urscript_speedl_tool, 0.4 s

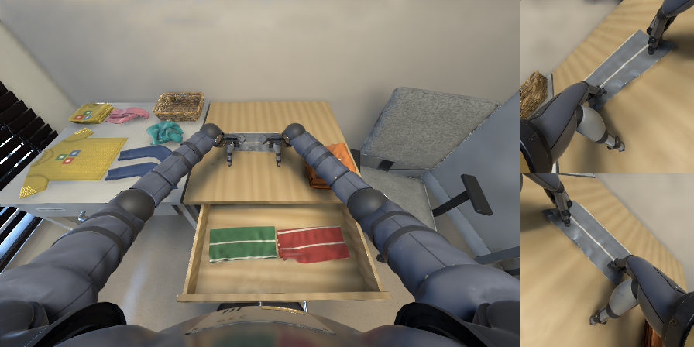R 66 590 570, -6 100 -3, -22 1 97, 96, tips 15 -12 122, 21 106 124, 4 108 125, -12 107 121, -28 105 102. L -121 591 573, 6 100 -2, -19 -1 -98, 96, tips 15 12 123, 21 -105 124, 4 -108 125, -12 -107 122, -28 -105 102. Base. Head 0 52. Camera 1407, 0 79 62, 100 0 0

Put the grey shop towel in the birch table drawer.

speedl(in_tool([0.012, -0.059, 0.003, 0.00, 0.00, 0.00]), a=5) # right
rq_move(0) # right
set_thumb([0.000, 0.000, 0.000]) # right
set_index([0.000, 0.000, 0.000]) # right
set_middle([0.000, -0.003, -0.001]) # right
set_ring([0.000, 0.000, 0.000]) # right
set_little([0.000, 0.000, 0.000]) # right
speedl(in_tool([0.013, 0.058, 0.004, 0.00, 0.00, 0.00]), a=5) # left
rq_move(0) # left
set_thumb([0.000, 0.000, 0.000]) # left
set_index([0.000, 0.000, 0.000]) # left
set_middle([0.001, 0.002, 0.001]) # left
set_ring([0.000, 0.000, 0.000]) # left
set_little([0.000, 0.000, 0.000]) # left
set_base([0.000, 0.000, 0.000])
set_head([0.00, 0.00])
